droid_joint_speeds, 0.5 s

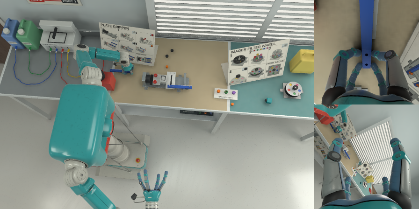R joints 40 42 9 97 128 -89 28, 419 -233 532, -10 99 -7, 92 12 36, 126, tips 0 -73 123, 72 0 123, 0 72 123, -72 0 123. L joints -44 50 11 110 -128 69 130, 108 556 14, 0 1 -100, -71 71 0, 33, tips 0 23 123, 25 0 123, 0 -24 123, -24 0 123. Torso joints 619. Base. Camera 529 -316 1814, -9 32 -94, 99 10 -6

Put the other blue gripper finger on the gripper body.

[0.00, 0.00, 0.00, 0.00, 0.00, 0.00, 0.00, 0.00, 0.000, 0.000, 0.000, 0.000, 0.000, 0.000, 0.000, 0.000, 0.000, 0.000, 0.000, 0.000, 0.00, 0.00, 0.00, 0.00, 0.00, 0.00, 0.00, 0.92, 0.000, -0.047, -0.026, -0.066, 0.000, -0.039, 0.000, 0.065, -0.041, 0.066, 0.000, -0.042, 0.000, 0.000, 0.000, 0.000]
